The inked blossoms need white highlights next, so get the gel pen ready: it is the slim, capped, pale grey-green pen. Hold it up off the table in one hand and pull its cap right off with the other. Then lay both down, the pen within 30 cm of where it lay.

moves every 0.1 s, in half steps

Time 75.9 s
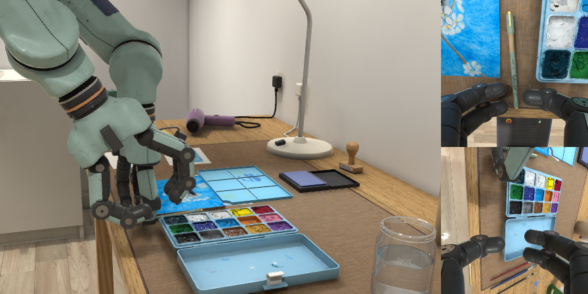C515 R477574428550585517581447526028t500474658i515524660m485524660e390446394 L462597470500600500541500409022t500523658i515479660m485479660e393472476

L500514500
L500510500
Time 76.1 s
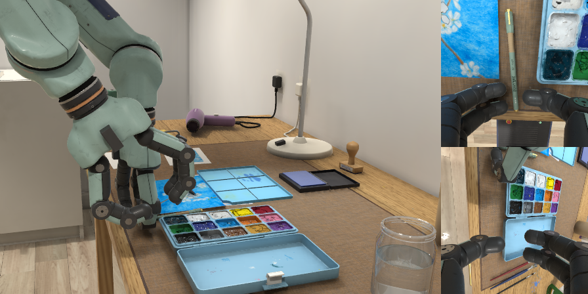C515 R477574428550585517581447526028t500474658i515524660m485524660e390446394 L462598470500600500541500409022t500523658i515479660m485479660e393473476

L500508500
hold
hold
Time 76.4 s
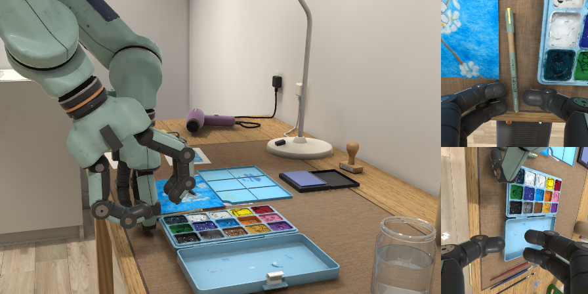C515 R477574428550585517581447526027t500474658i515524660m485524660e390446394 L462598470500600500541500409022t500523658i515479660m485479660e394473476

Lt500497501i500502501m500502501
Lt500495501i500504501m500504501
hold
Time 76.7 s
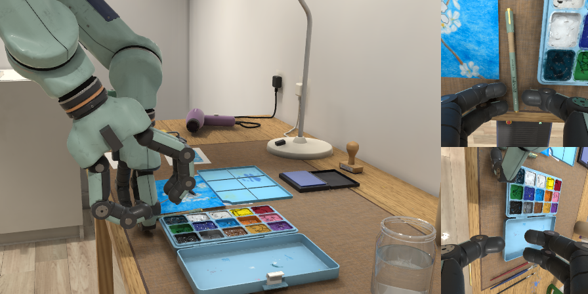C515 R477574428550585517581447526027t500474658i515524660m485524660e390446394 L462598470500600500541500409019t500521659i515480660m485480660e394473476

L500504500t500496500i500505500m500505500
Lt500497500i500505500m500505500
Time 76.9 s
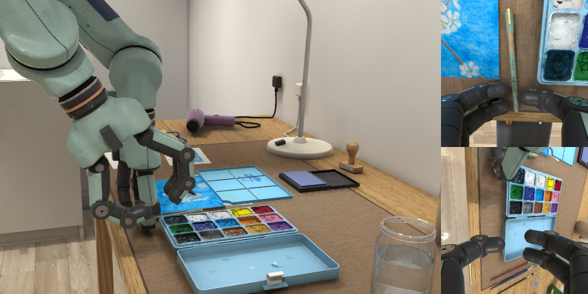C515 R477574428550585517581447526027t500474658i515524660m485524660e390446394 L463598470500600500541500409014t500519659i515482660m485483660e393473476

Lt500497500i500505500m500505500
Lt500497500i500505500m500505500
